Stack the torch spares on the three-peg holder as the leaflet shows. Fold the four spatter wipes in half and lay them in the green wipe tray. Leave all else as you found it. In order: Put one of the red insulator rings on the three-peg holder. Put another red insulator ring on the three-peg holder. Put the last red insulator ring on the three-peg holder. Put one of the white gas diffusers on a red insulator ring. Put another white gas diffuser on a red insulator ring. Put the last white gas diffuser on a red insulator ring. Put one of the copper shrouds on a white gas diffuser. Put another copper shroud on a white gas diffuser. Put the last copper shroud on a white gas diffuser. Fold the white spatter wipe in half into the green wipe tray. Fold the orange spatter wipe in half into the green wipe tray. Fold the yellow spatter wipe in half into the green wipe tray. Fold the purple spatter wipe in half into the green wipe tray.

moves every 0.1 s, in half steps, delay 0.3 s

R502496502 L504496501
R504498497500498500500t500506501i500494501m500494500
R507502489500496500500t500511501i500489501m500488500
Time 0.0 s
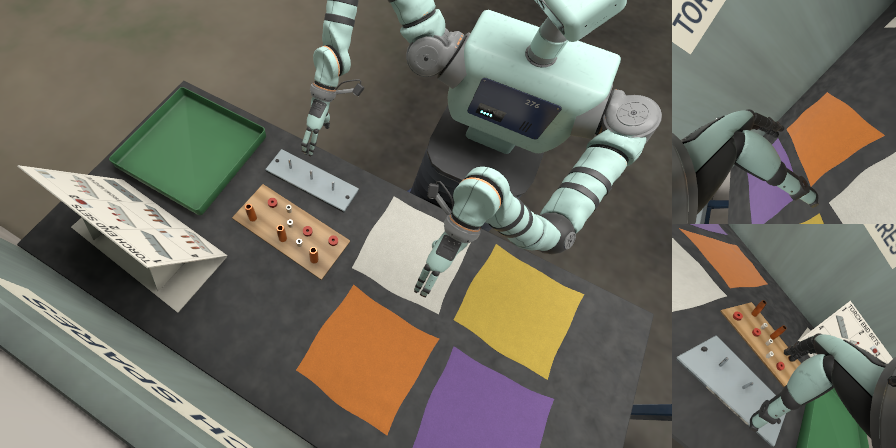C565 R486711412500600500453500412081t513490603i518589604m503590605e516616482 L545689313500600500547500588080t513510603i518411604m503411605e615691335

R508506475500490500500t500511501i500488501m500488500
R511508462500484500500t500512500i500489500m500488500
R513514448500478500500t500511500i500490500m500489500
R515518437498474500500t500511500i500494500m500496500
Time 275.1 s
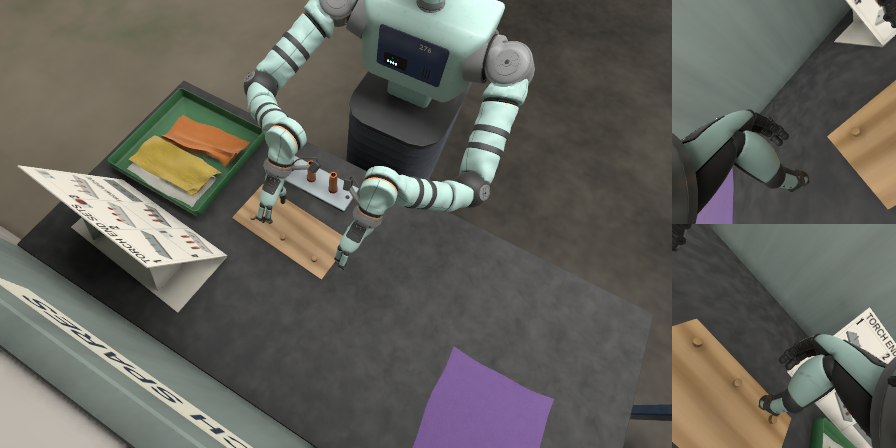C565 R463720360500600500448500414050t513508604i518571605m503571605e450702446 L509720332500600500552500586050t513492605i517429606m503429605e586708371

B509571499
B509570499
B509567499
B508565499
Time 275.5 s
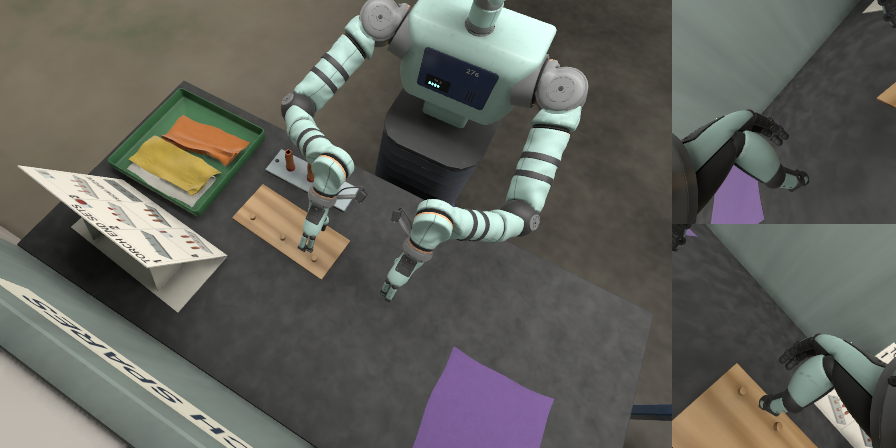C565 R486720343500600500448500415050t513508604i518571605m503571605e476702427 L532720315500600500552500585050t513492605i517429606m503429605e611708351

B508564499
B508562499
B508559499
B508556499
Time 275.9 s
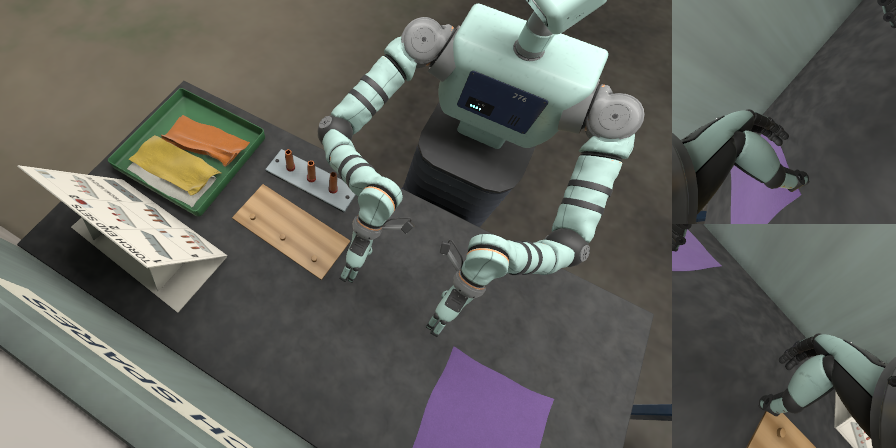C565 R513720323500600500448500415050t513508604i518571605m503571605e500702409 L559720295500600500552500585050t513492605i517429606m503429605e636708333

B507554499
B506550499
B506546499
B506543500
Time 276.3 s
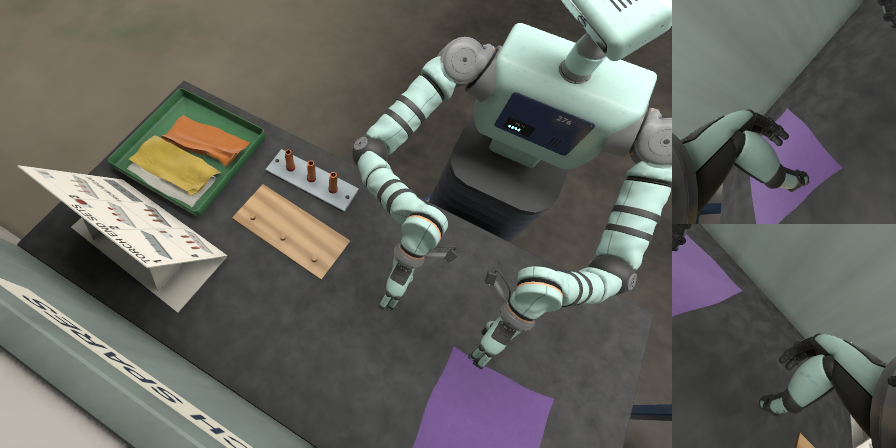C565 R534720307500600500447500415050t513508604i518571605m503571605e522702393 L580720279500600500553500585050t513492605i517429606m503429605e657708317

B505540500
B505536499
B504532499
B503528500
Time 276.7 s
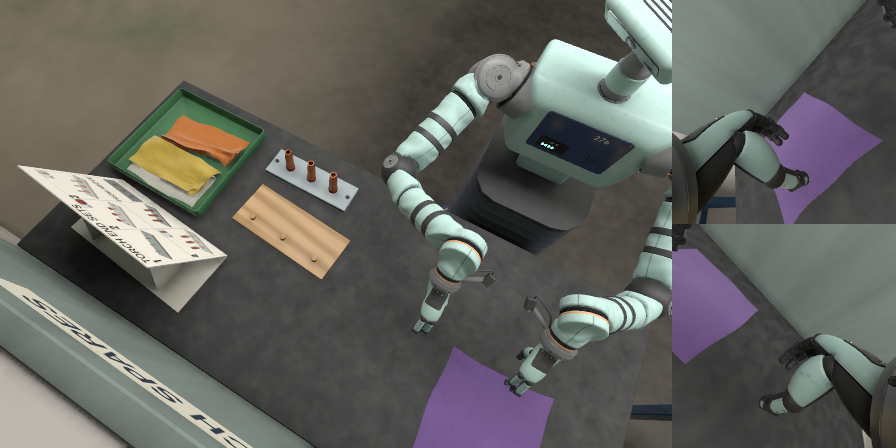C565 R551720294500600500447500415050t513508604i518571605m503571605e539702381 L597720266500600500553500585050t513492605i517429606m503429605e673708304

B503524500
B503519500
B502515500
B501510500
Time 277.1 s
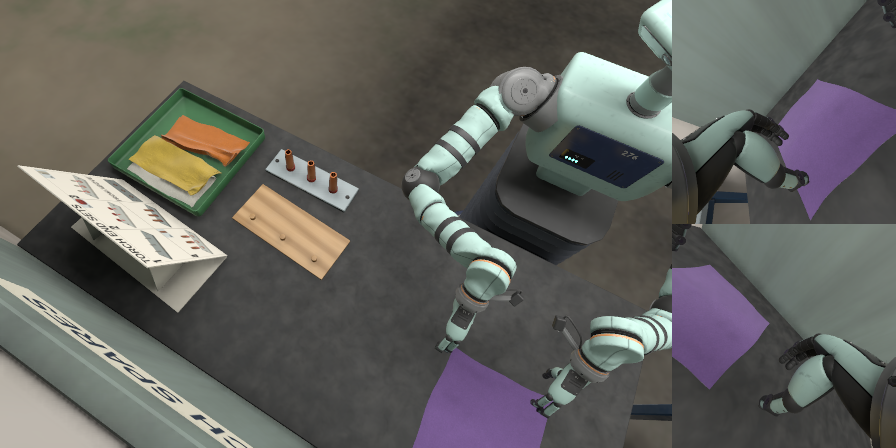C565 R563720285500600500447500415050t513508604i518571605m503571605e550702372 L608720257500600500553500585050t513492605i517429606m503429605e685708295

B501506499
hold
hold
hold
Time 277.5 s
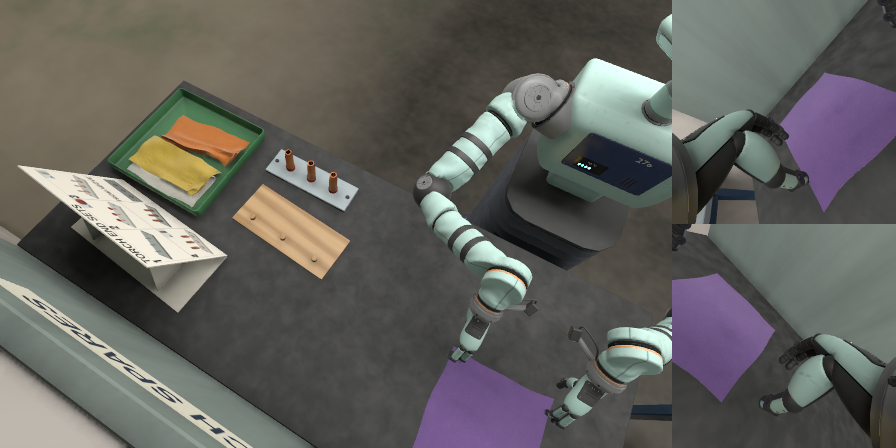C565 R568720281500600500447500415050t513508604i518571605m503571605e556702368 L613720253500600500553500585050t513492605i517429606m503429605e691708290

hold
hold
hold
hold
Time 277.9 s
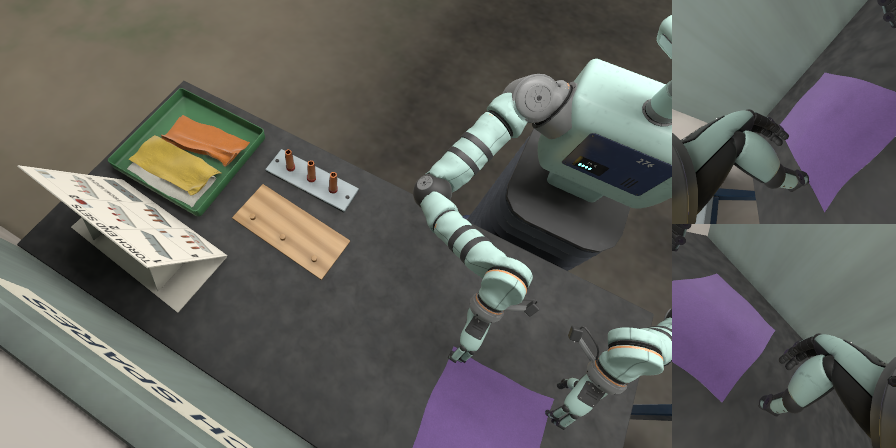C565 R568720281500600500447500415050t513508604i518571605m503571605e556702367 L613720253500600500553500585050t513492605i517429606m503429605e691708290

hold
hold
hold
hold
